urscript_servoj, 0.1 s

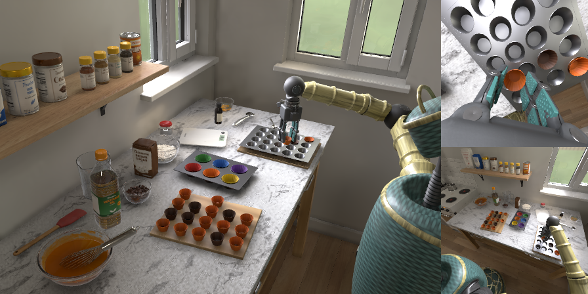R joints 110 66 89 105 103 104 -100, 677 -408 98, 0 1 -100, -64 -77 -1, 38. Torso joints 435. Base. Camera 18 1096 913, 49 -73 -48, -82 -57 4
servoj([1.9207, 1.1539, 1.5458, 1.8335, 1.7916, 1.8080, -1.7470])
rq_move(169)
set_torso([0.435])
set_base([0.000, 0.000, 0.0000])

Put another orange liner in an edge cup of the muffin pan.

servoj([1.9219, 1.2024, 1.5432, 1.7573, 1.7511, 1.8340, -1.8741])
rq_move(171)
set_base([0.000, 0.000, -0.0003])
